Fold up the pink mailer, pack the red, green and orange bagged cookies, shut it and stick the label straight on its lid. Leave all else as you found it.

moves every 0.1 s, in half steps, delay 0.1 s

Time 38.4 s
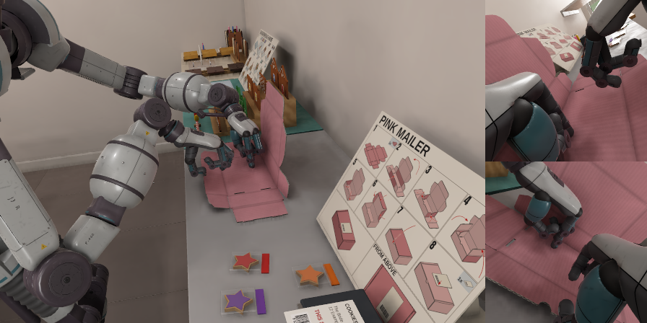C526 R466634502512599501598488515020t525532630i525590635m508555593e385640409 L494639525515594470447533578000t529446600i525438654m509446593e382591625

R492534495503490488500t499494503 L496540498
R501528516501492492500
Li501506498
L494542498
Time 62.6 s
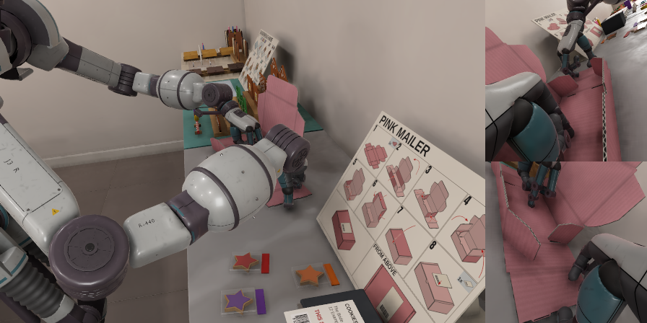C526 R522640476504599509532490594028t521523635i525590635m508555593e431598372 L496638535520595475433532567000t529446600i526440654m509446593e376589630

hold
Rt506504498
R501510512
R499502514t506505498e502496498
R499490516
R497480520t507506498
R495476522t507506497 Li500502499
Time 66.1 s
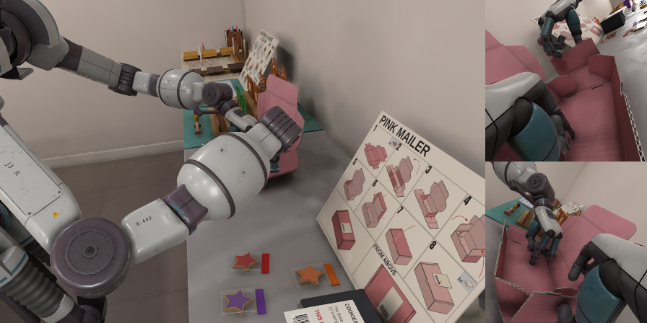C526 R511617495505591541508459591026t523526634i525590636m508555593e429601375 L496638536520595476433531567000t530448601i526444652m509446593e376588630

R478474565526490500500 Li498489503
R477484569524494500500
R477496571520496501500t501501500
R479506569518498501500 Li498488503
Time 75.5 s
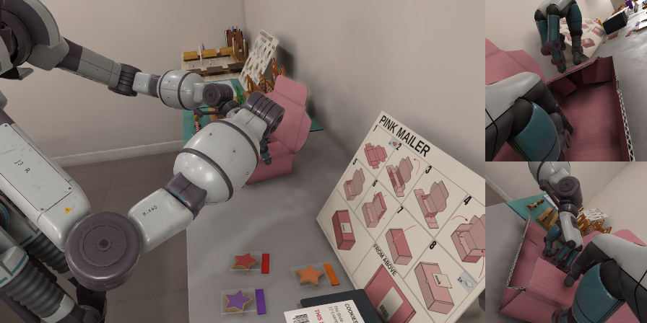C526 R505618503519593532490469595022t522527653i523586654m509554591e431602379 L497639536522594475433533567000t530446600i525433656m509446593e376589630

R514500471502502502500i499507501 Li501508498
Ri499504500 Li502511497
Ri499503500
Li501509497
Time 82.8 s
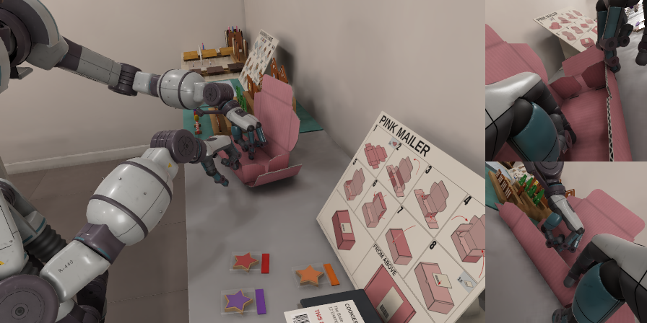C526 R479629496532592524552462577024t521526653i523587654m509554593e394621369 L497638536520595475433532567000t530446600i528452648m509446593e376588629

R497486454498484500500i499503500
R522468433498476498500i500500501 Li499499500
R545460429498470498500i500498500
R557462434498468498500e551390423
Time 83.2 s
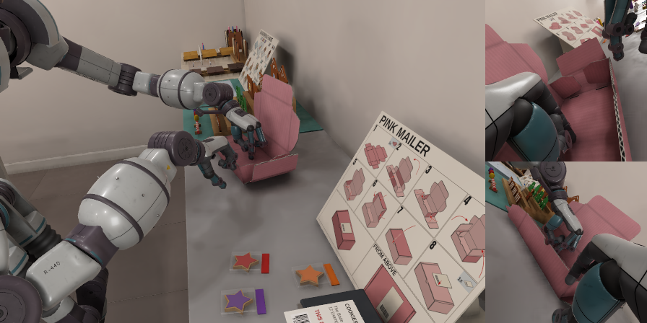C526 R478626487531591526542463583027t521526653i522592655m509554593e396609355 L497638536520595475433532567000t530446600i528452648m509446593e376588629

R564464444498466496500 Li498498501
R569466458500466496500
R581474487500466498500
R591486518500466502500
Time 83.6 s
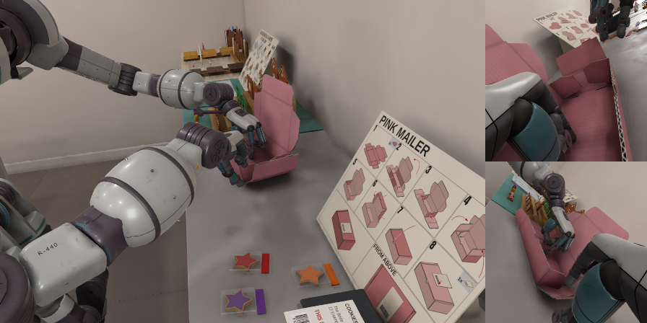C526 R490617475528591531520463591026t521526653i522590654m509554593e407589344 L497638536520595475433532567000t530446600i528452648m509446593e376588629

R596492540500466502500
R593494544500468502500
R560496530500480500500
R523500512
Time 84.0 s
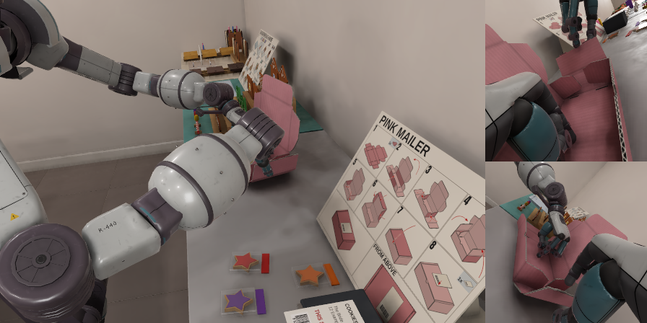C526 R509614481519591538497462592026t521526653i522590654m509554593e425591359 L497638536520595475433532567000t530446600i528452648m509446593e376588629

Li498497502
hold
R506504500
R508496495 Li498497501
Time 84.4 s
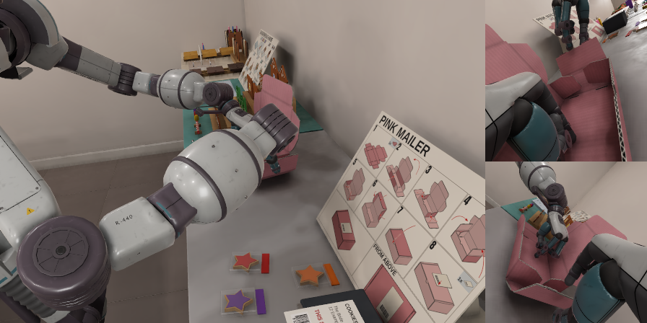C526 R511614482518591539494462592026t521526653i522590654m509554593e427591362 L497638536520595475433532567000t530446600i528452649m509446593e376588629

R511486485 Li498497501
R518492465 Li498496501
R526508448 Li497496502
R521528455
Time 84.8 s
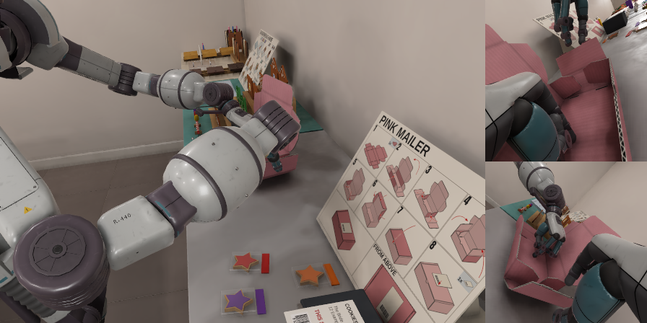C526 R512611479518591538494462592026t521526653i522590654m509554593e427590360 L497638536520595475433532567000t530446600i528451648m509446593e376588629

R513544479
R504548504
R497540522 Li497495502
R492526534
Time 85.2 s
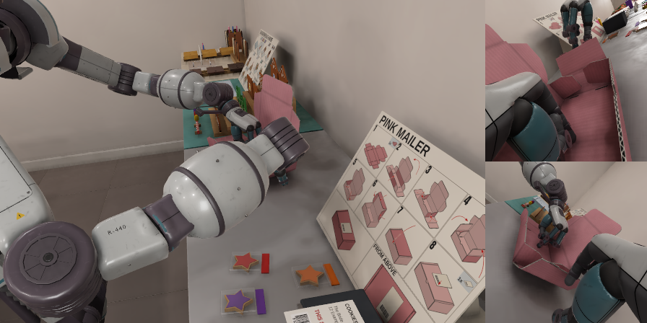C526 R515618473518590539494462592026t521526653i522590654m509554593e424592359 L497638536520595475433532567000t530446600i528451649m509446593e376588630

R487514543 Li497495502
R485500549e511500513 Li497494502
R482490555
R482482557
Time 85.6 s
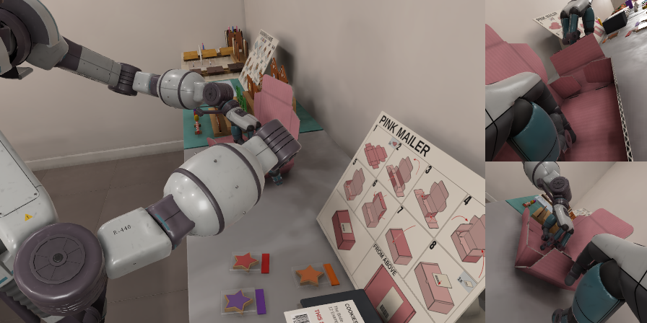C526 R511621481518591538494462592026t521526653i522590654m509554593e425594362 L497638536520595475433532567000t530446600i528451648m509446593e376588630

R480484561 Li497495503
R482486561
R482492559 Li497496502
R485500549
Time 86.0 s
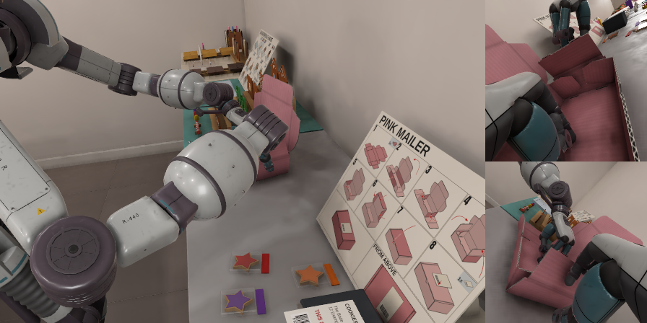C526 R506617495518591538494462592025t521526653i522589654m509554593e429595368 L497638536520595475433532567000t530446600i528451649m509446593e376588630

R489506539
R494508524i500501501
Ri500502501
R504504502
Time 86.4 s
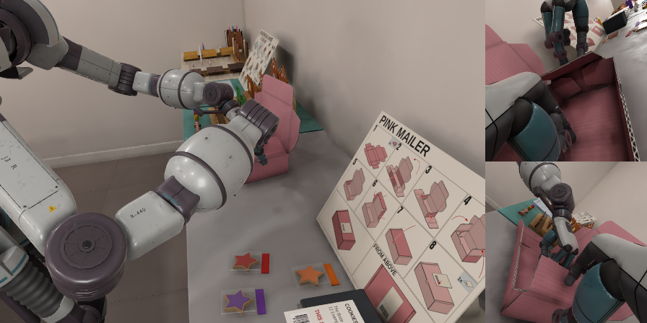C526 R503617502518591538494462592025t521526653i522589654m509554593e430596371 L497638536520595475433532567000t530446600i528451648m509446593e376588629

Li498496502
R504506504
R501512510
R499520516i499502500
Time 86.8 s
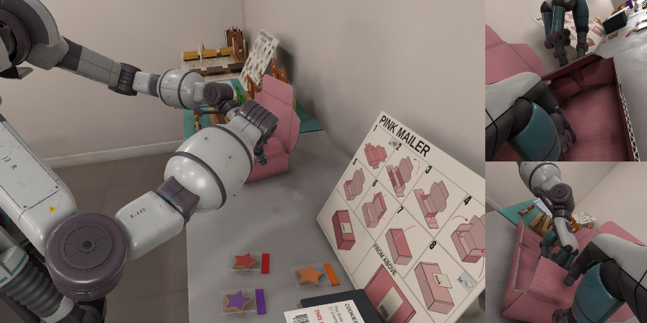C526 R503617502518590538494462592025t521526653i522589655m509554593e430596371 L497638536520595475433532567000t530446600i528451648m509446593e376588629

R499524518496496500500
R501526516492492499500 Li498497502
R505528512486488499500
R507530509482486499500
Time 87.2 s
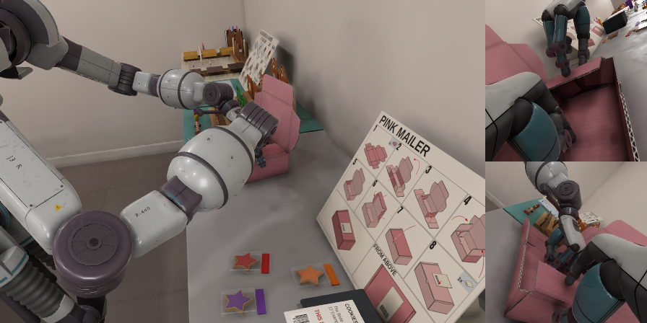C526 R502621505517592536490465593026t521526653i522591655m509554593e431597374 L497638536520595475433532567000t530446600i528452648m509446593e376588629

R510526507480488499500
R508522507482490499500
R506520504486494499500i500499499 Li498496502
Ri500497499
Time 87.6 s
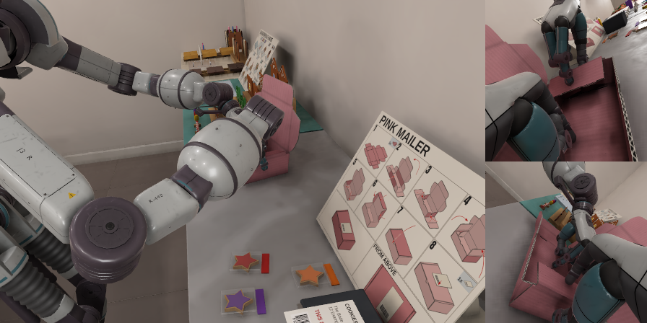C526 R503624506516595526481477596028t521526653i521594655m509554593e437594379 L497638536520595475433532567000t530446600i528451649m509446593e376588629

Ri500496499 Li498495502
Ri500495500 Li497495502
R504516498i501494500 Li497495502
R504506498500502502500i501493500e501494492
R506496498502504502500 Li497494502
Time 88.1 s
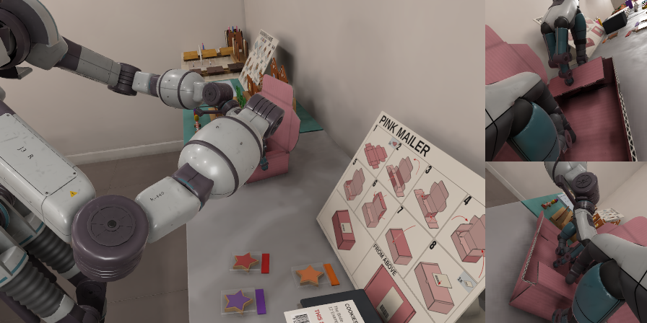C526 R503624506516595526482477596028t521526653i521594655m509554593e437594378 L497638536520595475433532567000t530446600i528451649m509446593e376588630

R506488496i501492500
R506488496
R506504498498498500500 Li497494503
R506522500494496500500
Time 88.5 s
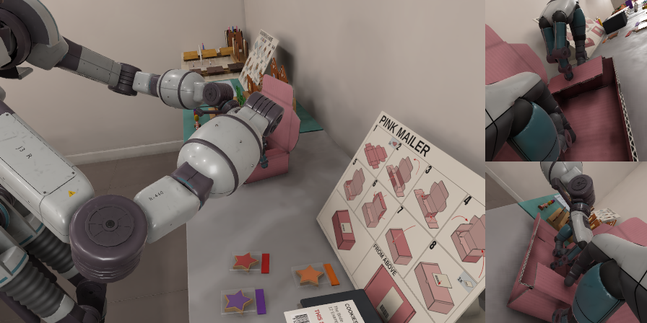C526 R503621505516595527483476596025t521526653i522588655m509554593e437593377 L497638536520595475433532567000t530446600i528451648m509446593e376588630

R508534499490496499500 Li497495503
R508540497488496499500i500497499
R510538495i500496499
hold
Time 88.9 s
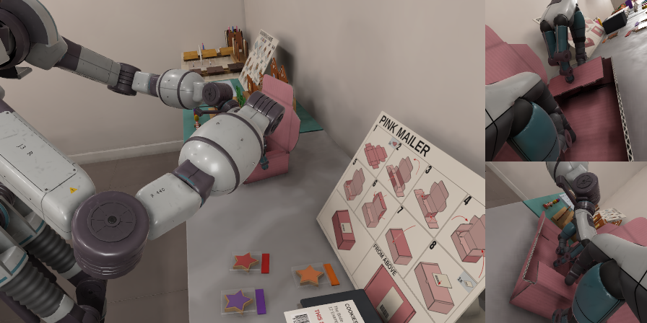C526 R503626504516596523480481596026t521526653i522589655m509554593e438593379 L497638536520595475433532567000t530446600i528450650m509446593e376588630

Ri500497500 Li497495502
Ri500497500 Li497494502
R508514499496500500500i500497500 Li497493502
R508518499492498499500
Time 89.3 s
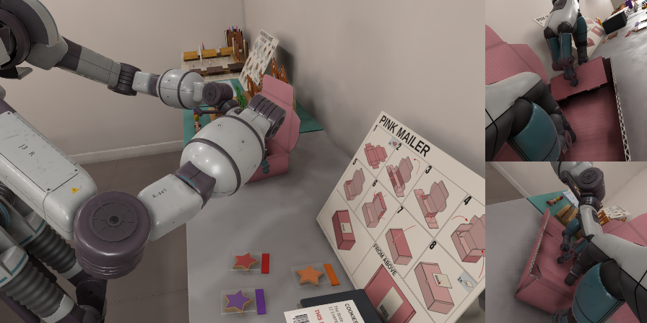C526 R503626504516596522480481596026t521526653i522590654m509554593e438592379 L497638536520595475433532567000t530446600i528450649m509446593e376588630

R510522497488496497500 Li497493503
R510528495484496497500i500497500 Li497494503
R513532493482498499500
R513534493 Li497495502
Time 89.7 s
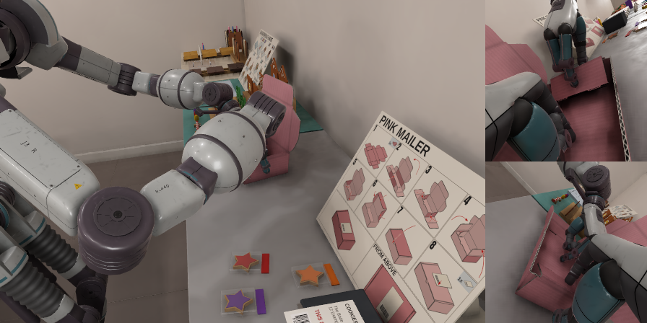C526 R503626504518597518477487596026t521526653i522591654m509554593e440591380 L497638536520595475433532567000t530446600i528450649m509446593e376588629

R513534493490500499500 Li498496502
Ri501493500 Li498497501
hold
R510532495494502502500i501491500 Li498497501
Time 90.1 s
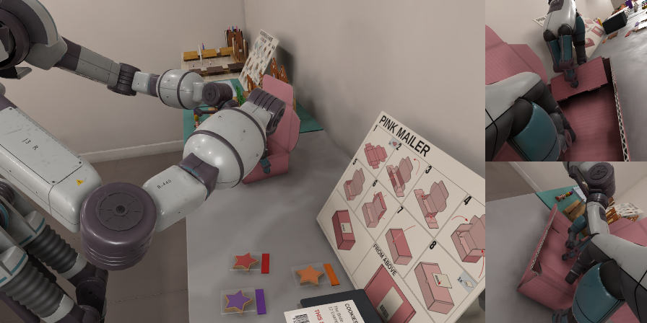C526 R503626504518597515475490596027t521526653i521593654m509554593e441590381 L497638536521595475433532567000t530446600i528449649m509446593e376588629

R510528497498504502500 L504528500i498498501
R506522498502506502500i501490500 L504524498
R499520486500506502500i501490500 L499522488502502500500i499499501
R492520471496506502500 L492522473502506500500i499500501
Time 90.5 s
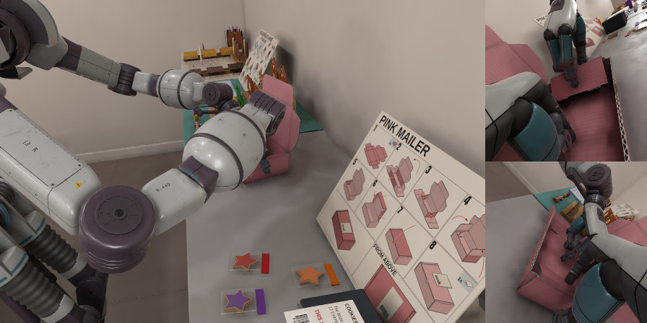C526 R503627504517597518478486596026t521526653i522591655m509554593e439591379 L497638536520595475433532567000t530446600i528450649m509446593e376588630

R479520455496508502500 L481522455502508502500i499499501
R468522440496510502500i501489499 L476522442502510502500
R462520431496510500500i501489499 L472524434500510500500
R461520429494510502500 L470524432500510500500
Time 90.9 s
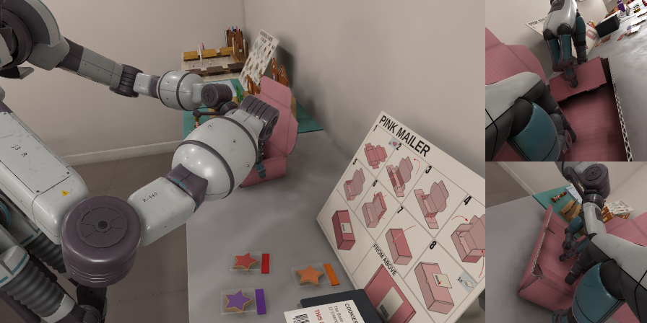C526 R499626497518597518483485597027t521526653i521592655m509554593e435591371 L494638530519595475436532570000t530446600i528450649m509446593e378590628

R461520429494510502500 L468524432502512502500i499498501
R460520431496510502500i502488498 L470524434502512502500
R458520431496510502500i502487498e450476433 L470524434500512502500
R459520429496510504500 L470524432500510502500i498498501
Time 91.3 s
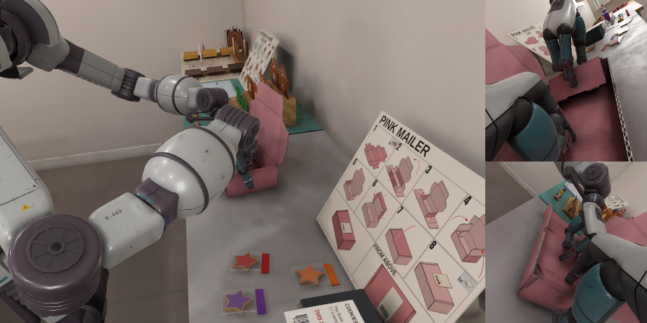C526 R491627483520597516491486599027t521526653i521592655m509554593e424589356 L488638516517595473442532575000t530446600i528450649m509446593e380593624

R460520431496508504500i502487498 L470524434502510502500i498498501
R466520440496508502500 L474524442502510502500i498497501
R479518461i502487498 L485524461
R491518479 L493524484
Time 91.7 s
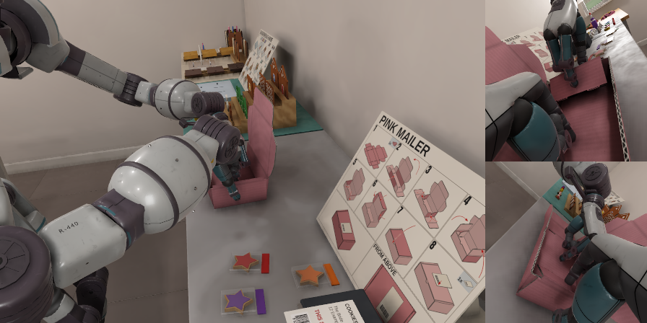C526 R483627471521597515498485599026t521526653i522590655m509554593e414583343 L483638503515595472447531579000t530446600i527449650m509446593e383597620

L498524496500502500500
hold
R500518494
hold
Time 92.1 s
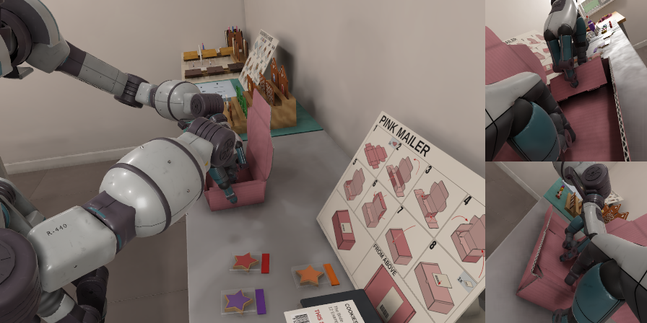C526 R482627469521597515498485599026t521526653i522590655m509554593e412582342 L482638502515595471448532579000t530446600i527449650m509446593e384597619

L498510496i499499501
L498492498502498502500
L491474509502486504500i499500500
L482458527504474506500i499498501
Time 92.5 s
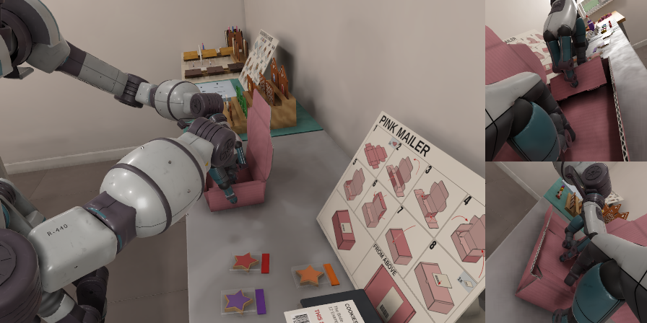C526 R482627469521597515498485599025t521526653i522588654m509554593e412582342 L481638502514595472448531579000t530446600i527446651m509446593e384597619

L474456536503468508500i499495502
R498510498496500502500i500497500 L476458536503466508500
R500510498i500500501 L477472539501466510500
Rt500501500i500502501 L481484541497466512500
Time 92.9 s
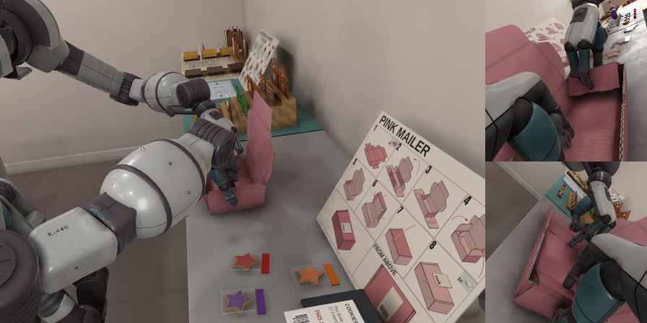C526 R482628468521597513498487599021t521525653i523581653m509554593e412582342 L477628509515596477430526566000t530446600i526441654m509446593e377596623

Ri499503501 L483492541497466514500e467498516
Ri499504501 L483492543497468514500
Ri499505501 L483490541495468514500
Ri499505500 L481490541495466514500
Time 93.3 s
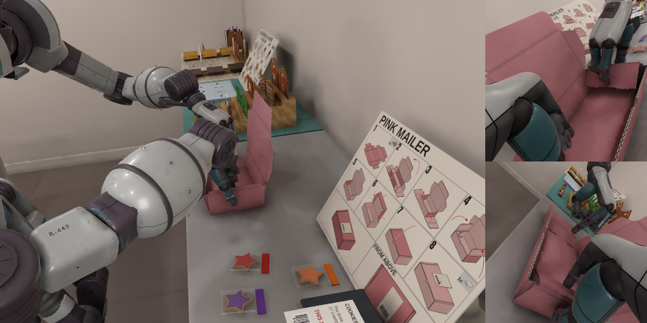C526 R482628468520597513498487599023t521526653i523585655m509554593e412582342 L472624519511597478412520544000t530446600i526440654m509446593e368595628

Ri499504500 L481494539495466512500
Ri500503500 L482496535493468512500
L482502531491468509500
L482506529489468507500
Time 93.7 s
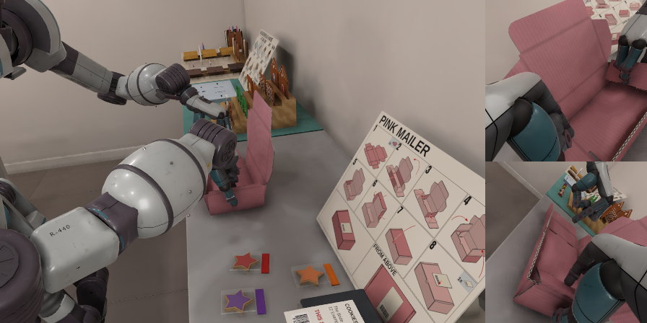C526 R482628468520597513498487599025t521526653i522590655m509554593e412582342 L468622527508596475403513519000t530446600i526440654m509446593e361596629

L480510527487468507500
L480508527487468507500
Ri499500500 L480508527487468507500
L482508525487470507500
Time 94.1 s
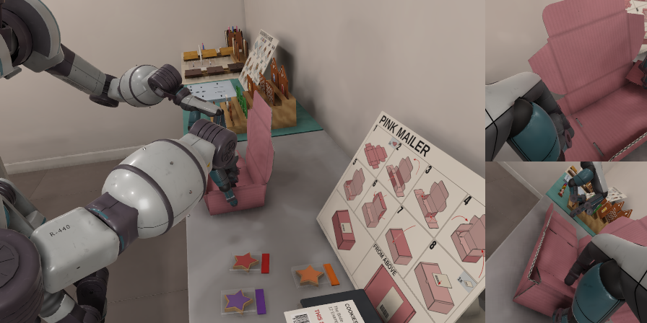C526 R482629468520597513498487599026t521526653i522591655m509554593e412582342 L465623532510594469400509497000t530446600i526440654m509446593e354598629

L489506515492480505500
L496504506
hold
R500504500
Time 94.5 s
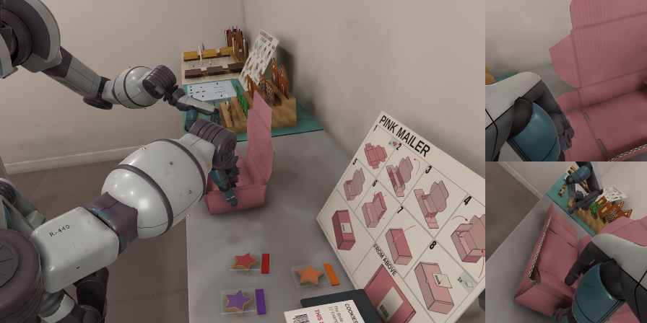C526 R482629468520597513498487599026t521526653i522591655m509554593e412582342 L462623535512593464402505482000t530446600i526440654m509446593e348599629

Ri500499500
hold
hold
L500504498
hold
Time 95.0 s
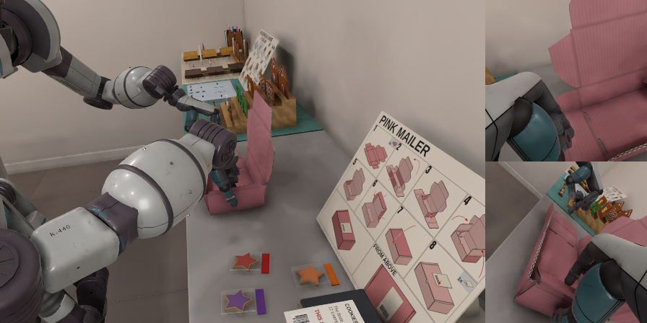C526 R482629468520597513498487599026t521526653i522591655m509554593e412582342 L462624535511593465402505482000t530446600i526440654m509446593e348599629

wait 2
Lt499499502i499496501
Ri500499499 Lt496503522i497471505m499495512
Lt496526546i496439500m497472538
Ri500498500 Lt495562547i502413483m497425545
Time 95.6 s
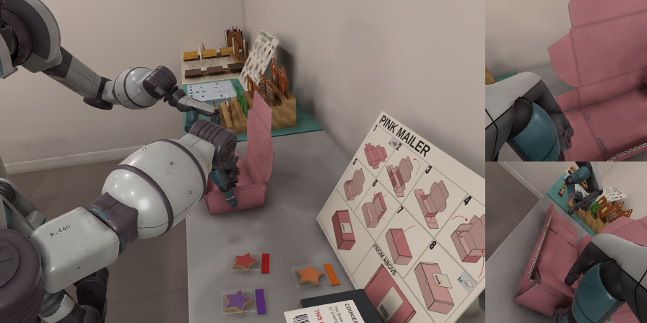C526 R482629468520597513498487599026t521526653i522590655m509554593e412582342 L462624535511593465402505482000t529445605i525434655m509445596e349599629

Ri500498500 Lt493589514i506425472m498411528
Lt496572490i508457474m500423500
Lt499541479i504483485m501464489
Lt500515486i502496495m500484492
